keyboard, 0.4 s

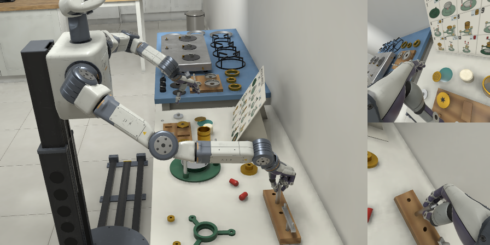R 304 952 1277, 0 100 0, 84 0 54, 7, tips 16 37 124, 23 59 125, 5 59 125, -10 40 61, -21 40 55. L -17 876 1915, 0 100 0, -67 0 -74, 96, tips 15 28 114, 21 -122 114, 4 -123 115, -12 -122 112, -29 -119 91. Base. Camera 1047, -2 47 88, 100 4 0

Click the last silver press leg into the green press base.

R> r7 x7 middle 0 -1 0 ring 0 0 -3 little 0 0 -2
